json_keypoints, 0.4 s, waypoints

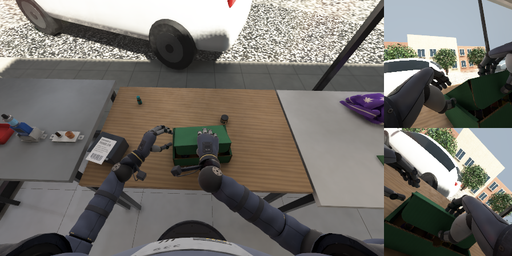R 462 -39 120, 48 0 -88, 88 0 48, 52, tips 14 12 125, 21 78 126, 4 79 126, -13 77 122, -28 75 109. L 494 95 111, 46 -73 -51, -70 6 -71, 34, tips 15 -22 124, 21 -71 125, 4 -71 125, -13 -72 122, -27 -73 109. Base. Head 0 54. Camera 122 -1 706, 58 0 -81, 0 -100 0
{"right": {"points": [404.7, -39.1, 225.5, 430.2, -39.0, 102.8, 493.5, -39.2, 137.1], "thumb": [14.2, 11.6, 124.6], "index": [21.4, 78.3, 125.8], "middle": [4.1, 79.1, 125.8], "ring": [-12.8, 77.0, 121.9], "little": [-27.8, 75.4, 109.3]}, "left": {"points": [438.9, 182.4, 171.7, 475.0, 96.3, 91.6, 512.8, 93.3, 130.3], "thumb": [15.2, -22.1, 124.2], "index": [21.2, -71.3, 125.0], "middle": [4.0, -71.2, 124.9], "ring": [-12.7, -71.6, 121.6], "little": [-27.3, -73.5, 109.1]}, "base": [0.0, 0.0, 0.000], "head": [0.001, 0.950]}

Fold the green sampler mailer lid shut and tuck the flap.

{"right": {"points": [395.9, -38.1, 212.8, 417.8, -38.2, 88.9, 484.7, -38.3, 123.7], "thumb": [14.1, 9.9, 124.7], "index": [21.5, 80.0, 125.9], "middle": [4.1, 81.7, 125.9], "ring": [-12.8, 79.3, 122.0], "little": [-27.9, 77.4, 109.3]}, "left": {"points": [449.5, 196.4, 199.0, 475.5, 119.8, 109.0, 498.2, 110.5, 129.1], "thumb": [15.2, -32.0, 124.2], "index": [21.2, -61.7, 125.2], "middle": [4.0, -61.3, 125.1], "ring": [-12.7, -59.2, 121.6], "little": [-27.4, -61.2, 109.2]}, "head": [0.000, 0.948]}
